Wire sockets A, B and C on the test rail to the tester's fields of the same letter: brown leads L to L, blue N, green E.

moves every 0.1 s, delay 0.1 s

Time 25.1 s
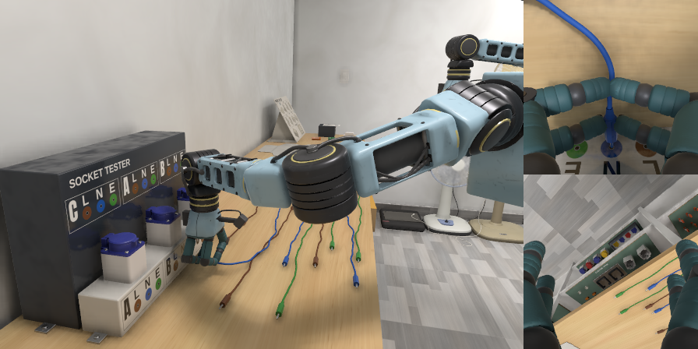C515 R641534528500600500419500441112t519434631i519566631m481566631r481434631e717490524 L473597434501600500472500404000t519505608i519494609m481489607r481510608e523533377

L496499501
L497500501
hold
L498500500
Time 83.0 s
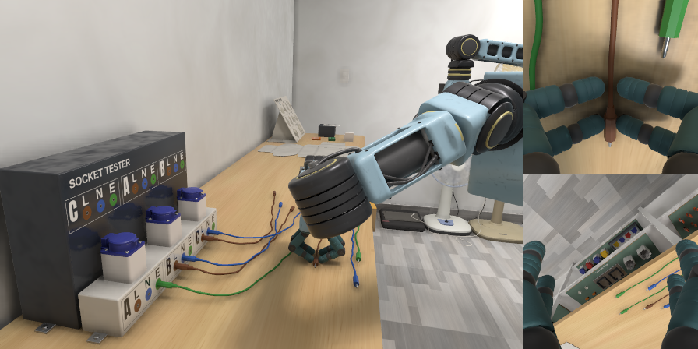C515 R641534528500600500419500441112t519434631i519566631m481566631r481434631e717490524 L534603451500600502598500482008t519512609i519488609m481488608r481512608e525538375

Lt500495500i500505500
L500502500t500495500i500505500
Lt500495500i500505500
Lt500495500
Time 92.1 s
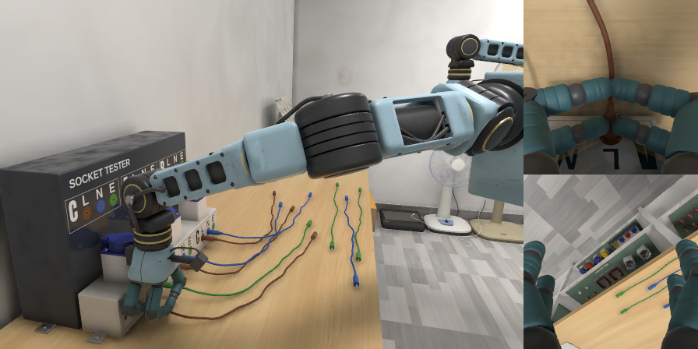C515 R641534528500600500419500441112t519434631i519566631m481566631r481434631e716490524 L458597392499600500476500403000t519506609i519494608m481491607r481509607e525516366

Lt500485486
L500502501t500486486i500520479m500518482r500482482
L501502500t500495492i500511488m500510490r500489490
L503499500t500509499i500494498m500496499r500504499
L505489499t500517501i500483501m500486502r500513502
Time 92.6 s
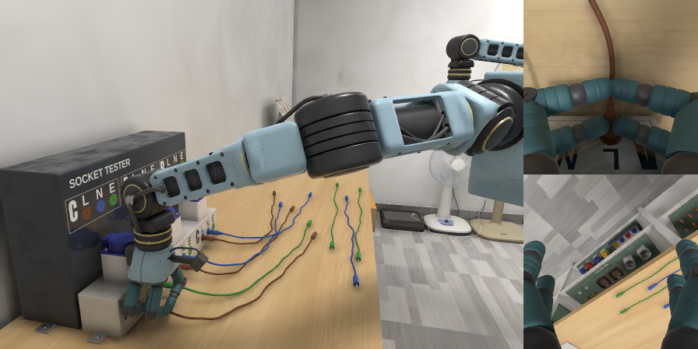C515 R641534528500600500419500441112t519434631i519566631m481566631r481434631e716490524 L458597392499600500476500403000t519507608i519494607m481491607r481509606e525516366

L511477499500499499500t500517501i500480503m500484503r500515503
L525469498500495499500t500512502i500485503m500487503
L539469504500489499500t500504500i500493501m500494501r500506501
L548478522500482499500i500498500m500499500
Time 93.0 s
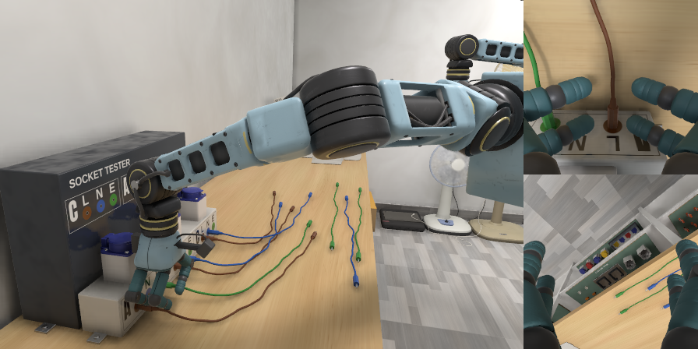C515 R641534528501600500419500441112t519434631i519566631m481566631r481434631e717490524 L462590392499600500479500402030t519524609i519477609m481477609r481523609e527509363

L549488543500477499500t500499500
L546495559500473499500
L543498565500471499500r500499500
L542499567501469499500
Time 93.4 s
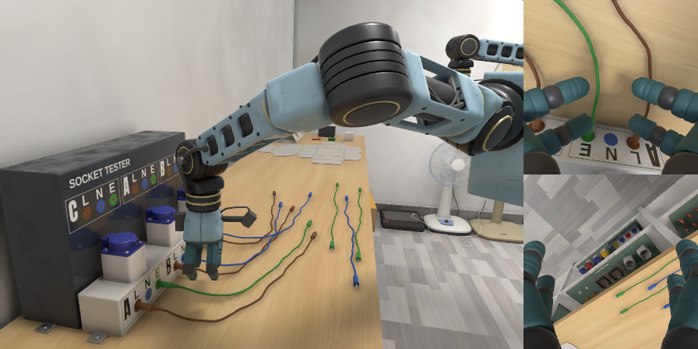C515 R641534528501600500419500441112t519434631i519566631m481566631r481434631e716490524 L478586407499600499507499400030t519523609i519476609m481477609r481524609e531498361

L543500566501468499500
L546499564501467499500
L551499560501466499500
L556499554501466499500
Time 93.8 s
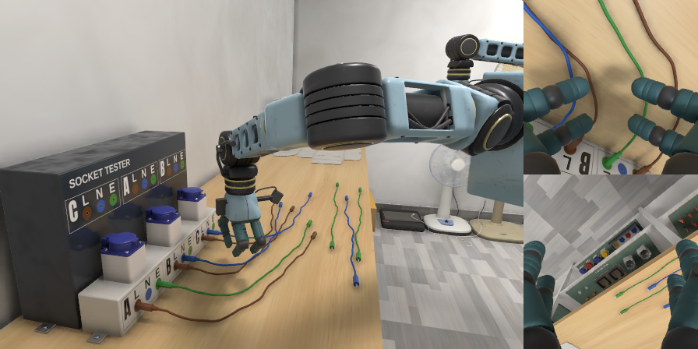C515 R641534528500600500419500441112t519434631i519566631m481566631r481434631e716490524 L494586429501600499544498410030t519523609i519476609m481477609r481523609e527507364

L560499549501466500500
L563499546501467500500
L564499544501468500500
L565499544501469500500
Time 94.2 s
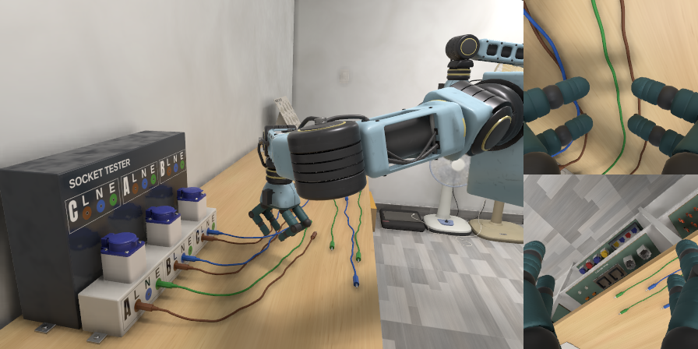C515 R641534528500600500419500441112t519434631i519566631m481566631r481434631e717490524 L515586447501600499576499435030t519523609i519476609m481477609r481523609e523524370

L564499542501472500500
L560499539501476500500
L553499534501480499500e505533546
L543499528501485499500e503520539
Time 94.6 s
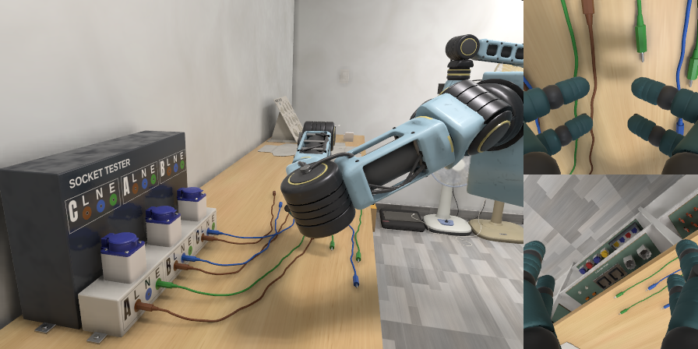C515 R641534529500600500419500441112t519434631i519566631m481566631r481434631e717490524 L536586462501600500593499463030t519523609i519476609m481477609r481523609e523542385

L532499520501490499500e501509530
L518500511501495500500e500503517
L508500504
hold
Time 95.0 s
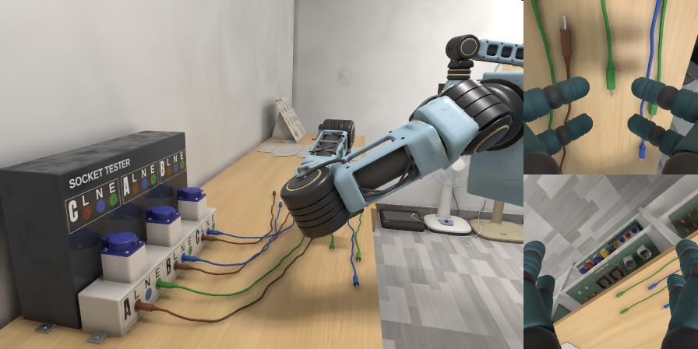C515 R641534529500600500419500441112t519434631i519566631m481566631r481434631e717490524 L547586469501600501597500474030t519523609i519476609m481477609r481523609e524547397

hold
hold
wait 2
L500500498
L499500498
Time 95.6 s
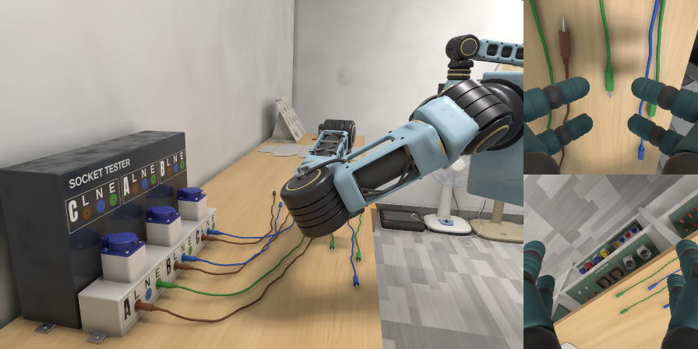C515 R641534529500600500419500441112t519434631i519566631m481566631r481434631e717490524 L547586469501600501597499474030t519523609i519476609m481477609r481523609e524547397

hold
hold
hold
L501509503500499500500t500495500i500505500m500505500r500495500
L502519506500498500500
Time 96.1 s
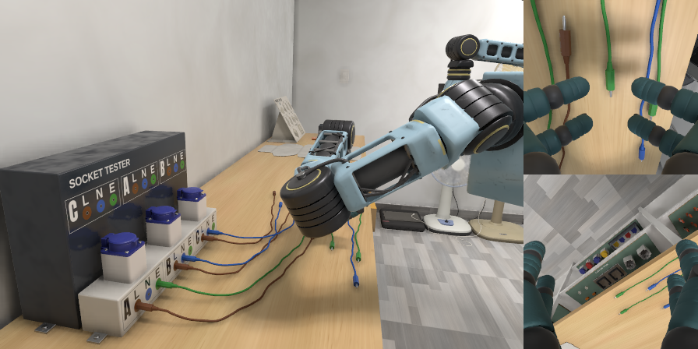C515 R641534529500600500419500441112t519434631i519566631m481566631r481434631e717490524 L546586469501600501597499474030t519523609i519476609m481477609r481523609e524547396

L502528508500497500500t500495500
L502532507500497500500t500499500i500501500m500500501r500500501
L501531505500497501500t500496498i500506497m500506497r500494497
L501527503t500499500i500503500m500502500r500498500
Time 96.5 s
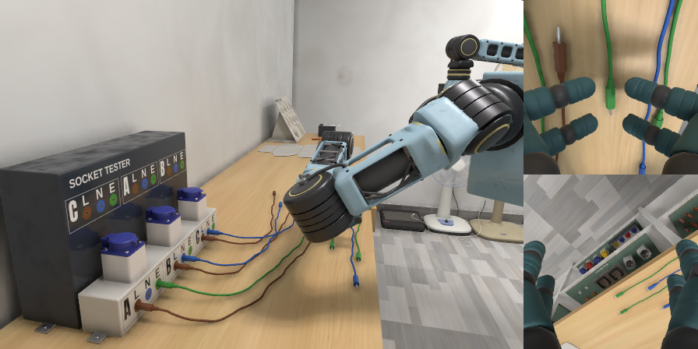C515 R641534529500600500419500441112t519434631i519566631m481566631r481434631e717490524 L547594471501600501597499477021t519518609i519481609m481481609r481518609e526550398

L501521501t500496498i500506497m500506497r500494497
L501516500501500500500t500501501i500499501m500499501r500501501
L501509499i500499501m500499501
Lr500502502
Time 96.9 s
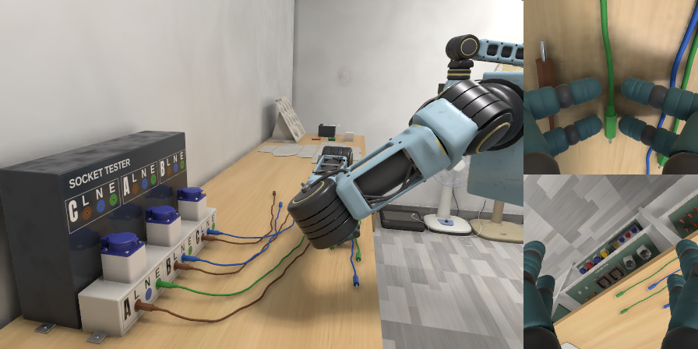C515 R641534529500600500419500441112t519434631i519566631m481566631r481434631e717490524 L547603472501600501598500479014t519515608i519485607m481485607r481514607e528553398

Lt500501501m500499502
Li500499501
Lr500502502
Lt500496501i500504501m500503502r500497502
hold
Lt500496501i500504501m500504501r500496501
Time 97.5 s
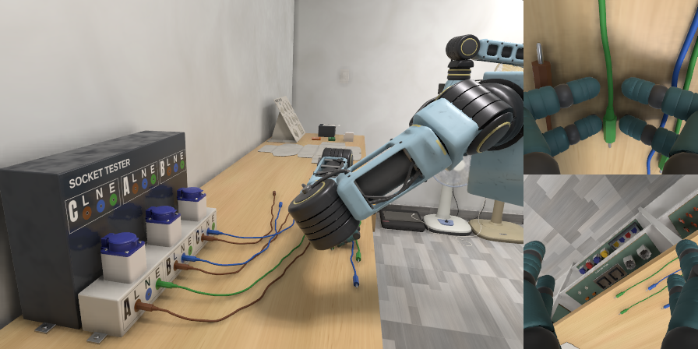C515 R641534529500600500419500441112t519434631i519566631m481566631r481434631e717490524 L547603472501600501598500479013t519514609i519485609m481486608r481514608e528553398

Lt500495501i500505501m500504501r500496501
L499503499t500495500i500505500m500499500r500501500
Lt500495500i500505500
Lt500495500i500505500r500501500
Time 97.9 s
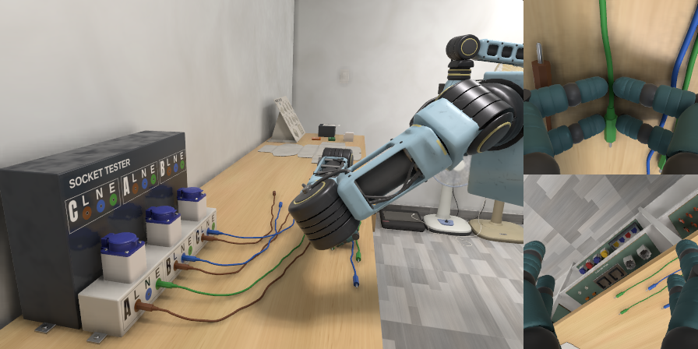C515 R641534528500600500419500441112t519434631i519566631m481566631r481434631e717490524 L547603472501600501598500479001t519508609i519491609m481488608r481512608e528553398

L500502499t500495500i500505500m500499501
Lt500495500r500501501
Lt500498498i500503498m500502499r500498499
Lt500495495i500509493m500508495r500492495
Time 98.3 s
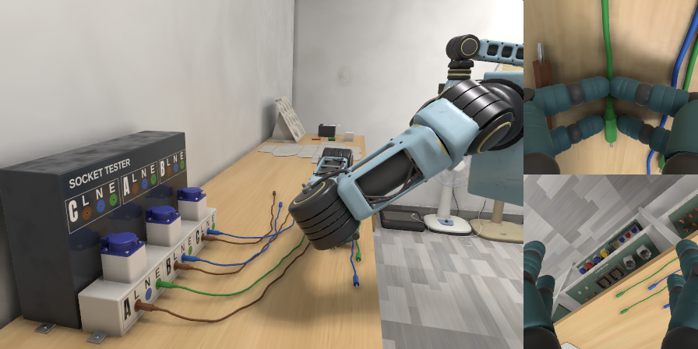C515 R641534528500600500419500441112t519434631i519566631m481566631r481434631e717490524 L547603472501600502598500479000t519506610i519492610m481486609r481513609e528553398

Lt500492493i500513489m500513491r500487491
Lt500491493i500514489m500513491r500487491
L500501498
hold
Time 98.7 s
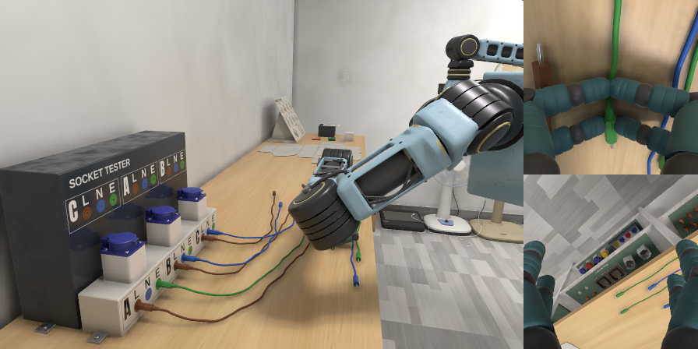C515 R641534529500600500419500441112t519434631i519566631m481566631r481434631e717490524 L547603472501600502598500479000t519505608i519493608m481489607r481510607e528553397

hold
L497491499
L493483499500502500500
L480477500500510500500
L468477501500520500500
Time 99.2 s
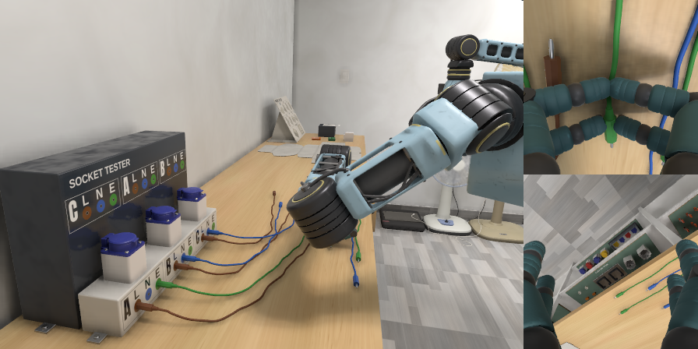C515 R641534529500600500419500441112t519434631i519566631m481566631r481434631e717490524 L545600472501600501597500477000t519505608i519493608m481489607r481510607e527552397

L457481502500530500500
L453486502499537500500
L453491502499540501500
L455493502500541501500
